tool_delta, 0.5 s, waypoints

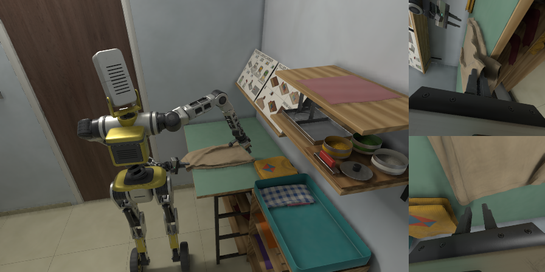R 262 972 1341, 41 89 22, -39 -5 92, 25. L -167 1028 1278, 89 24 39, -20 97 -14, 3. Base. Camera 1826, -3 53 85, 100 5 0

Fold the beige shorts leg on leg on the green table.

R504499499490507472512 L501500500499500500502 B500500500
